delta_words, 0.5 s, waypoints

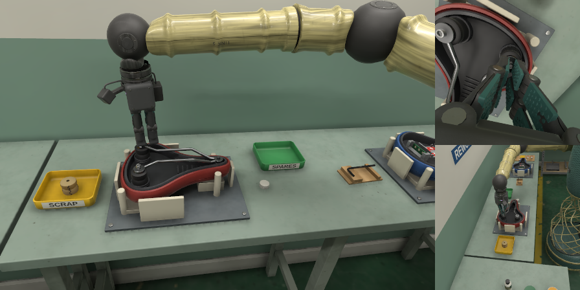R -151 388 598, 5 100 1, -32 1 95, 8. Camera 511, 3 56 83, 100 -5 0

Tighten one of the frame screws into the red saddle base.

R left 2 down 1 near 13 tipnear 1 cw 58 tipright 1 close 8
